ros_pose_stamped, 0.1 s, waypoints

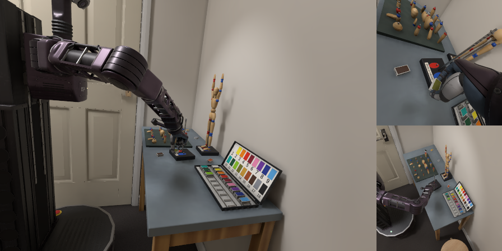R 517 -118 54, 0 1 -100, 68 74 1, 15, tips 12 19 104, 13 57 105, 6 36 54, -8 34 50, -18 33 45. Base. Camera 336 -841 345, 29 93 -22, 96 -27 12
pose: {position: {x: 0.5174, y: -0.1182, z: 0.0542}, orientation: {x: -0.362, y: -0.932, z: -0.004, w: 0.002}}
gripper: {position: 0.0148}
thumb: {thumb_x: 0.0125, thumb_y: 0.0192, thumb_z: 0.1042}
index: {index_x: 0.0129, index_y: 0.0568, index_z: 0.1052}
middle: {middle_x: 0.0057, middle_y: 0.0363, middle_z: 0.0542}
ring: {ring_x: -0.0083, ring_y: 0.0337, ring_z: 0.0500}
little: {little_x: -0.0177, little_y: 0.0331, little_z: 0.0448}
base: {forward: 0.0000, left: 0.0000, turn_left: 0.000}

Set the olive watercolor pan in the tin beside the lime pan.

pose: {position: {x: 0.5519, y: -0.1687, z: 0.0543}, orientation: {x: -0.467, y: -0.884, z: 0.000, w: 0.002}}
gripper: {position: 0.0000}
thumb: {thumb_x: 0.0134, thumb_y: 0.0317, thumb_z: 0.1013}
index: {index_x: 0.0145, index_y: 0.0452, index_z: 0.1018}
middle: {middle_x: 0.0057, middle_y: 0.0374, middle_z: 0.0528}
ring: {ring_x: -0.0083, ring_y: 0.0347, ring_z: 0.0482}
little: {little_x: -0.0176, little_y: 0.0341, little_z: 0.0430}
base: {forward: -0.0001, left: 0.0001, turn_left: 0.000}
